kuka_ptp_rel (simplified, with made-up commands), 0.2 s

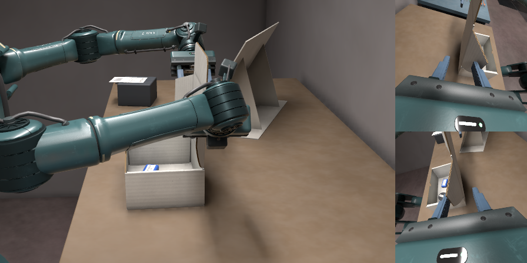R joints 97 45 -89 66 -30 76 -73, 564 -168 173, -1 88 -48, 100 0 -1, 53. L joints 96 46 -89 66 -29 75 -74, 565 165 173, 0 -88 -47, -100 0 0, 52. Torso joints 273. Base. Camera 458 -1160 500, 8 95 -31, 100 -8 0

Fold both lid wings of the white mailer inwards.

R: PTP_REL {A1 0.22, A2 1.95, A3 -1.30, A4 6.65, A5 1.88, A6 -5.43, A7 0.96}
L: PTP_REL {A1 0.17, A2 1.25, A3 -1.00, A4 5.83, A5 1.29, A6 -4.51, A7 0.80}
